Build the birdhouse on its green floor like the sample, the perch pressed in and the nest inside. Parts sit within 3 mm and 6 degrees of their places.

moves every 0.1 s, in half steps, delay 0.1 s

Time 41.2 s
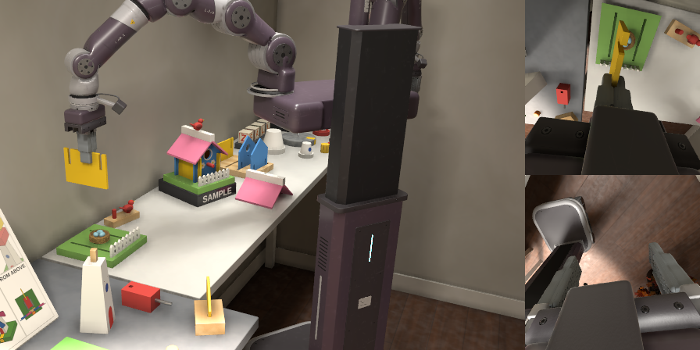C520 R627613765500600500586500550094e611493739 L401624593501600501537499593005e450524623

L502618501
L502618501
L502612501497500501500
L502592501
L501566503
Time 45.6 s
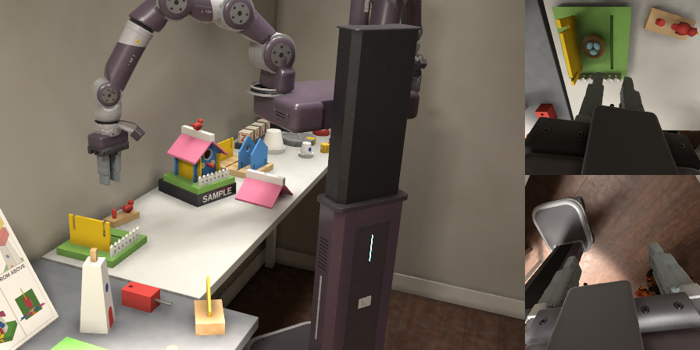C520 R627613765500600500586500550094e611493739 L409640615499600500556501583026e447526632

L545472607501530498500
L545470607503530499500
L542470608503530499500
L543472606501530498500
L545472607501530498500
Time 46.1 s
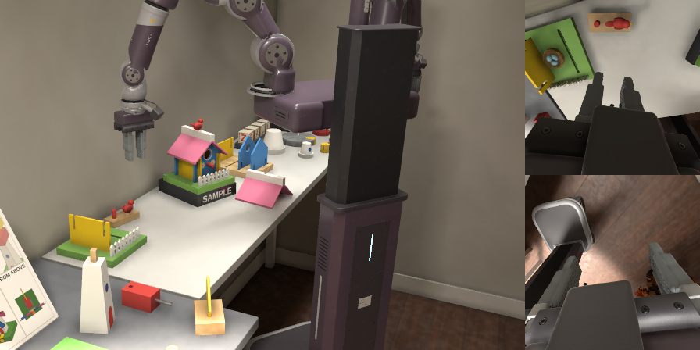C520 R627613765500600500586500550094e611493739 L419634640499600500573501568026e452513649

L543472606503530499500
L542472608503528497500
L543472606502528496500
L543472606501530498500
L545472607503530499500
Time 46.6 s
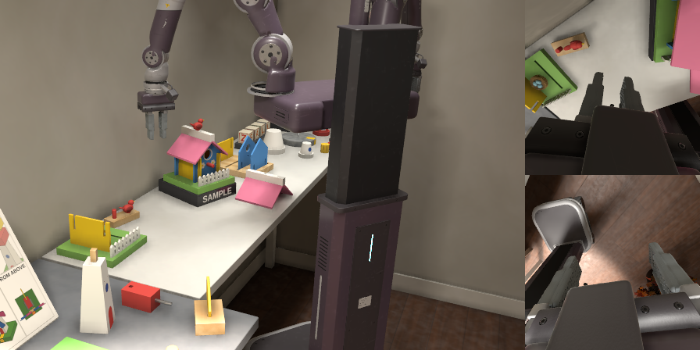C520 R627613765500600500586500550094e611493739 L430626670500600499589500545026e459505666

L545472607503530499500
L543472606503530499500
L541472606503530499500
L541472606503528499500
L541472606501528498500
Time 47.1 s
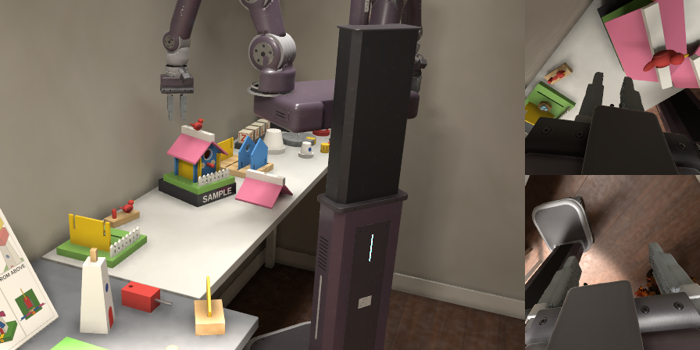C520 R627613765500600500586500550094e611493739 L441619698499600499598501520026e470500681

L543472606501530498500
L542472608503530497500
L542472608503530497500
L541470606503530499500
L541470606503530499500
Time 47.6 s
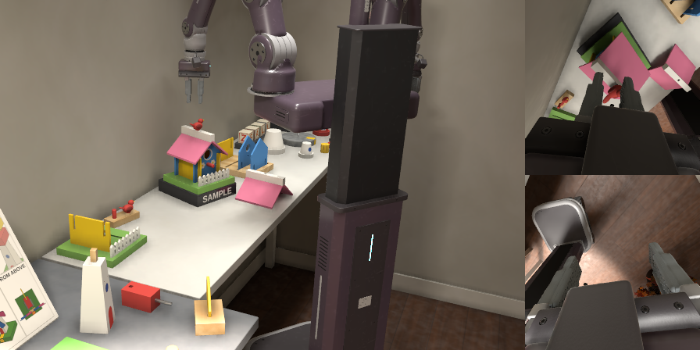C520 R627613766500600500586500550094e611493739 L452612725500600499600500495026e480499693

L541472606501528498500
L541472606501528498500
L541472606503530499500
L542476608503530499500
L543492606501530498500
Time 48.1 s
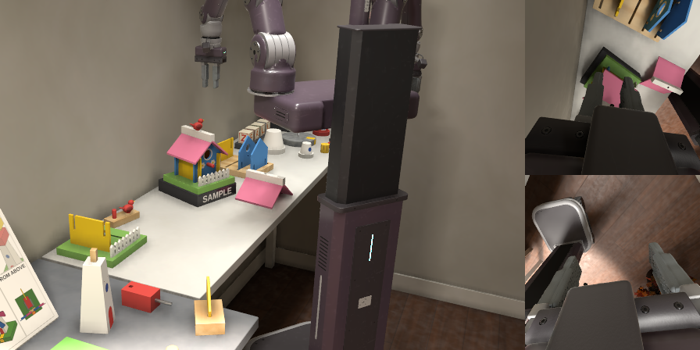C520 R627613766500600500586500550094e611493739 L462604752500600499595500469026e486502705

L539514600501528498500
L529552577503522499500
L518588551503514499500
L510608523
L504614506
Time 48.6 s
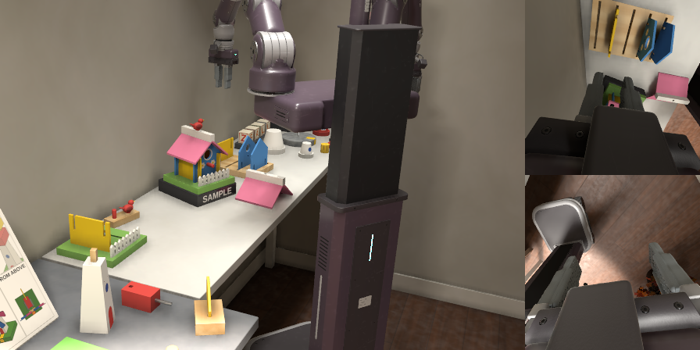C520 R627613766500600500586500550094e611493739 L471613775500600499587499450026e489516721

L501616498
L500618496
Re497500501 L499616497e489578532
L499612497
L499592497
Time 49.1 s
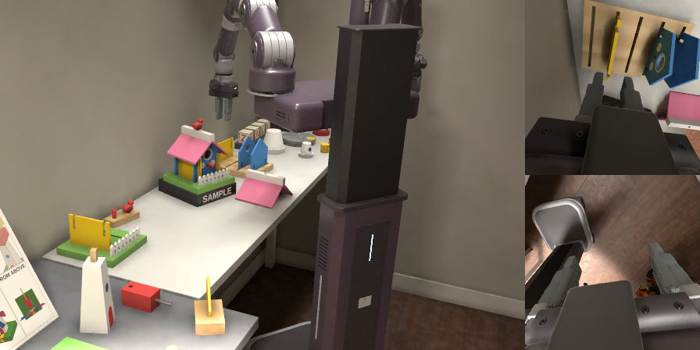C520 R627613766500600500586500550094e611493739 L471639776501600499586499450026e486536730

L499566497
L499534497
hold
hold
hold
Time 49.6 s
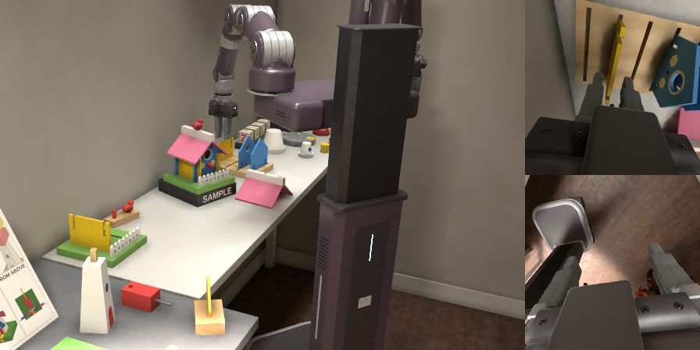C520 R627613766500600500586500550094e611493739 L471657776501600499586499450026e485547732

L499500497
hold
L500500496
L498500495
hold
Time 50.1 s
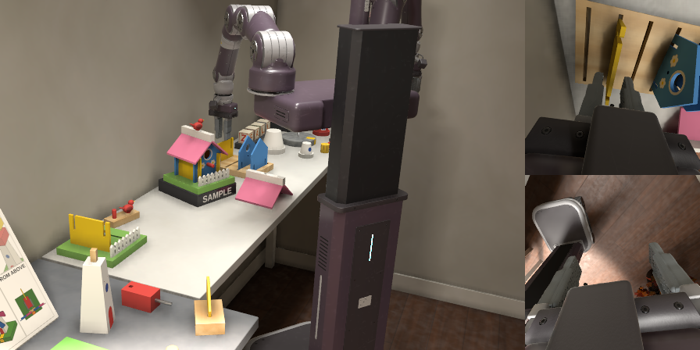C520 R627613766500600500586500550094e611493739 L471657776501600500586499450026e485547732

hold
hold
L499516497502502501500
L500534496
L500544496
L499540497
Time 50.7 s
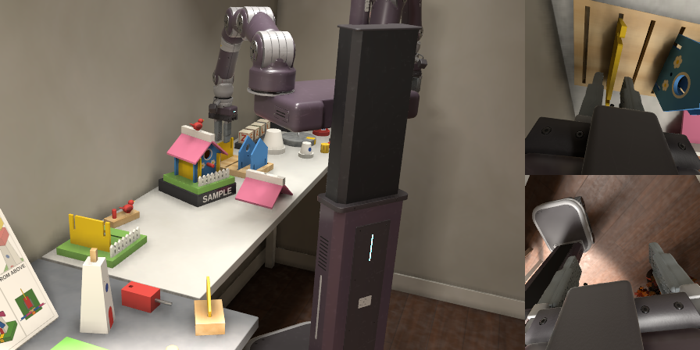C520 R627613766500600500586500550094e611493739 L471660775500600500586500449026e485550733

L499524497
hold
hold
L501498498500500500474
hold
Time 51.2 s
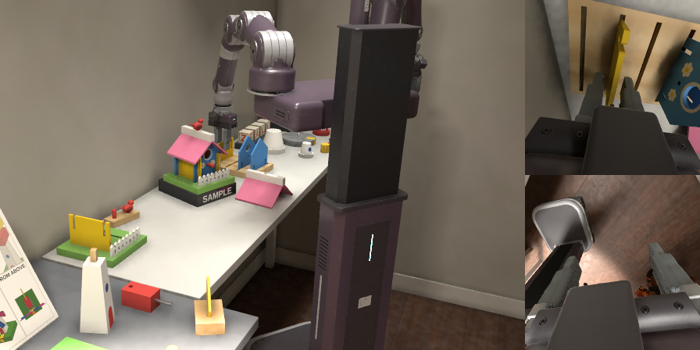C520 R627613766500600500586500550094e611493739 L471667775500600500586500449026e485555733

hold
L499500497
hold
hold
L499478497
L499454497
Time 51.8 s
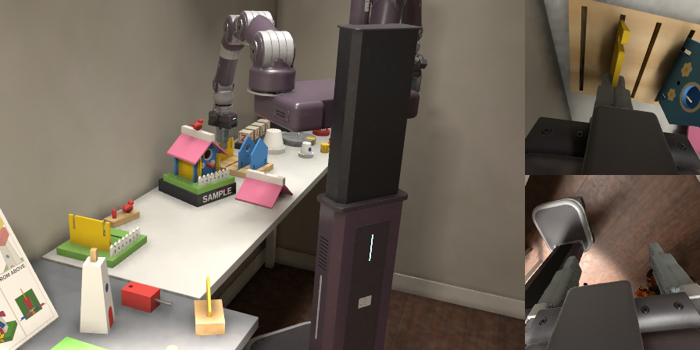C520 R627613766500600500586500550094e611493739 L471666775500600500586500449005e485555733

L501424498
L502406496
L501392498
L499386497
L499382497
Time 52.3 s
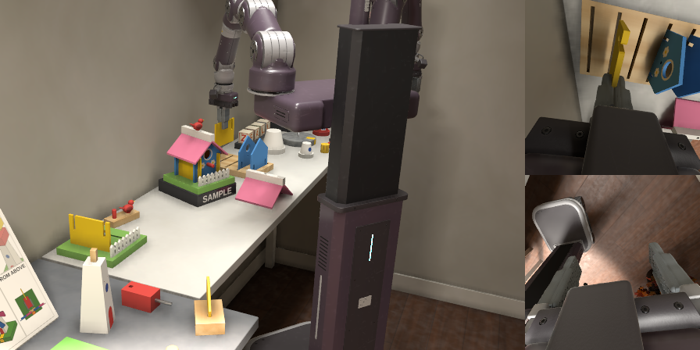C520 R627613766500600500586500550094e611493739 L471644775500600501586500449005e486538730

L500382496
L500382496
L497384490500498500500
L490392472500492500500
L479402450498484499500
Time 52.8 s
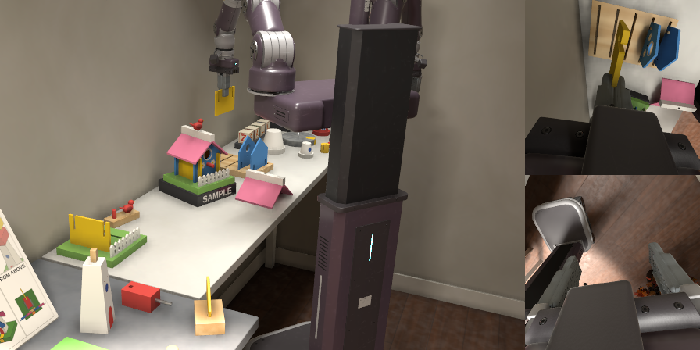C520 R627613766500600500586500550094e611493739 L471615774500600501586501450005e489518722

L469428422498478499500
L464454403498472499500
L460478393498468499500
L459490390498466499500
L458498387498466499500
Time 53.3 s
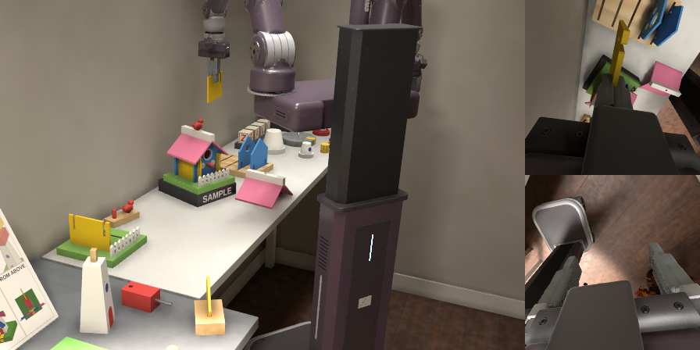C520 R627613766500600500586500550094e611493739 L463602756500600501595500468005e487501706

L458498387498468499500
L458498387497468501500
L458498387497466501500
L458498387497466501500
L459498388497468501500
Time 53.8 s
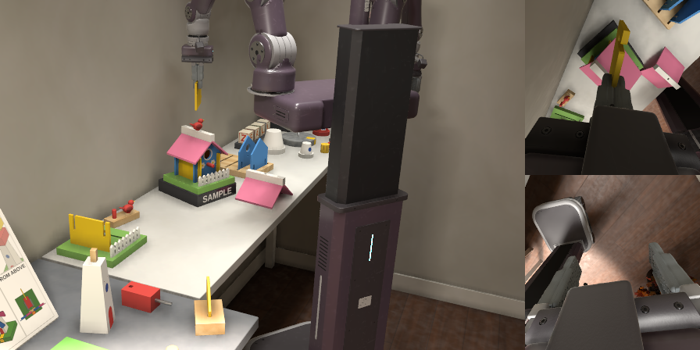C520 R627613766500600500586500550094e611493739 L453601728500600501600500497005e484494690

L459498388497468501500
L457498389500466500500
L457500389498466499500
L459500390497466501500
L459498390497468501500
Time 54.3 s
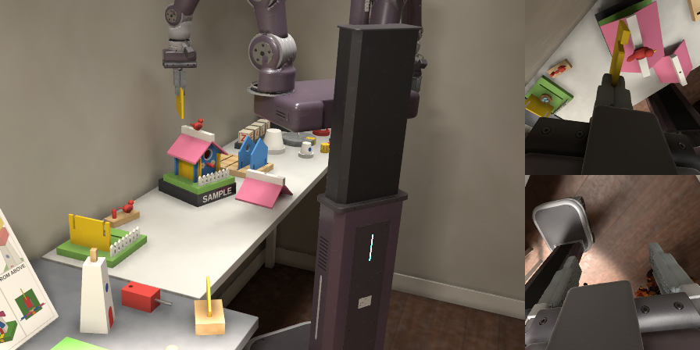C520 R627613765500600500586500550094e611493739 L441601697501600501596499529005e480491676

L457498389497468501500
L457498389497466501500
L459498390497466501500
L457498389497466501500
L457500389497466501500
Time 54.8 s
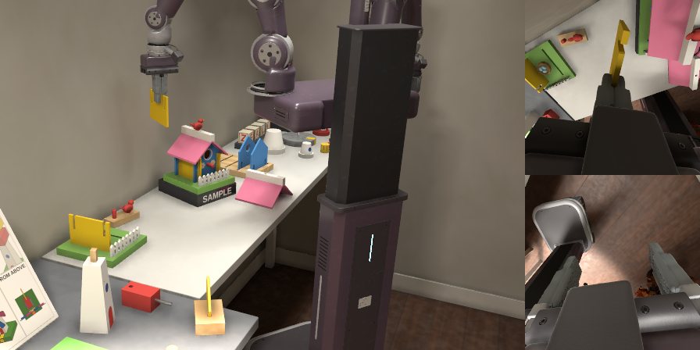C520 R627613765500600500586500550094e611493739 L430601669500600501583499555005e476491664

L457500389497468501500
L457498389497468501500
L458498387498466499500
L457498389498466499500
L459500390497468501500
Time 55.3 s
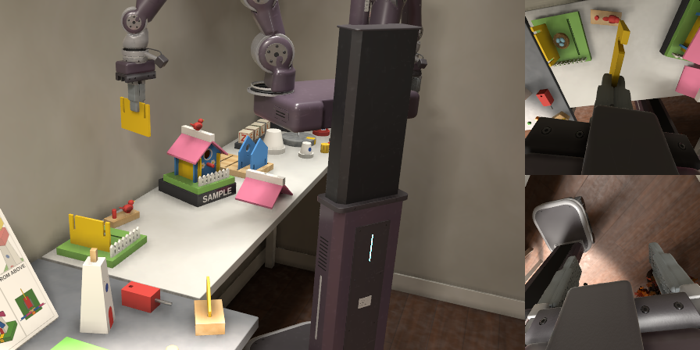C520 R627613765500600500586500550094e611493739 L419601641500600501564499577005e469494652

L458506392497468501500
L461524395499468502500
L465546406499472502500
L474576431497480501500
L483598456497486501500
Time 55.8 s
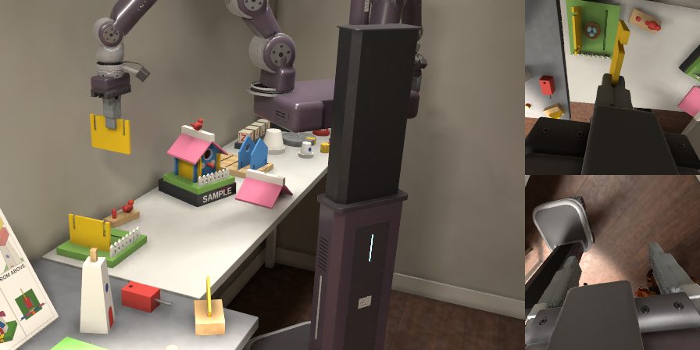C520 R627613765500600500586500550094e611493739 L410607615500600501542499591005e460504637

L491610479
L497612492
L502616501
L502616501
L502614501
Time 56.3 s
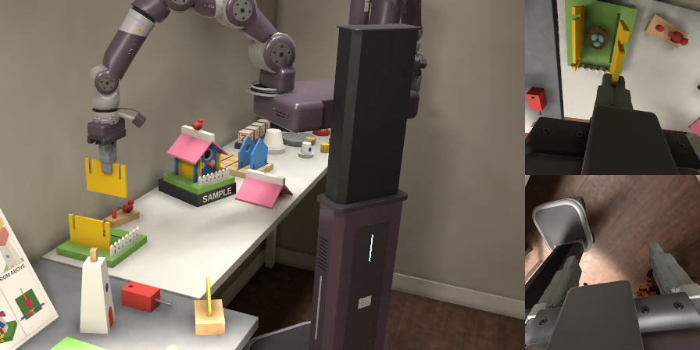C520 R627613765500600500586500550094e611493739 L408636611500600501538499593005e449523630

L500608500
L502588501
L502564501
L502534501
hold
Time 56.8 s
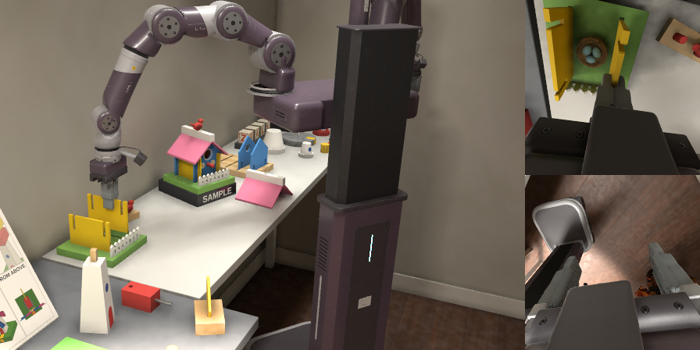C520 R627613765500600500586500550094e611493739 L408659611500600501538500593005e442542627

hold
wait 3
L503496503
hold
hold
hold
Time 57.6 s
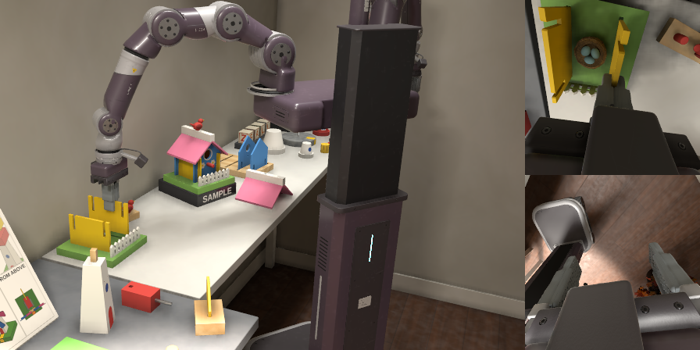C520 R627613765500600500586500550094e611493739 L408659611500600500538500593005e442543627

L499506502500498504500
L499514502503498508500
L502516501
L502512501
L504508500
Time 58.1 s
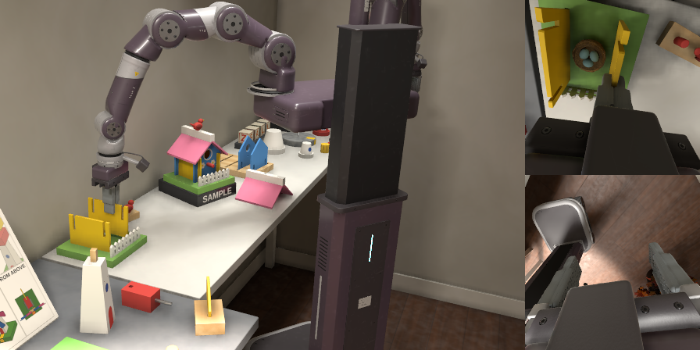C520 R627613765500600500586500550094e611493739 L408661612496600502537500593005e443544626

L504504500498500499500
L502504501498500495500
L497508501497500492500
L499508502
L499506502
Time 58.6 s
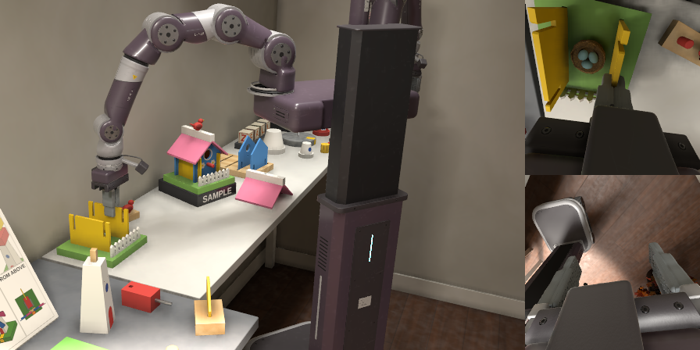C520 R627613765500600500586500550094e611493739 L408664612499600501537500593005e441547627

hold
hold
hold
hold
L502498501500500500521
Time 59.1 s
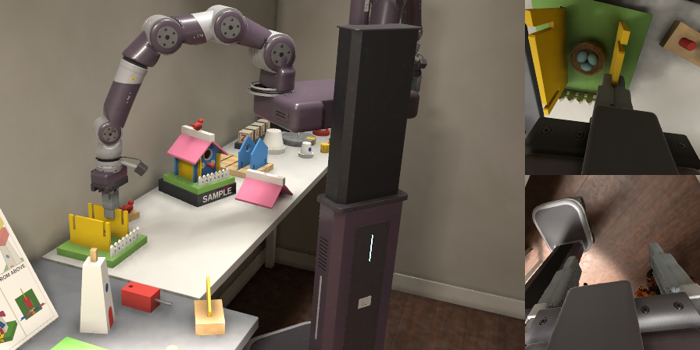C520 R627613765500600500586500550094e611493739 L408665612500600500537500593005e441548627

hold
hold
hold
L500486500
L500464500
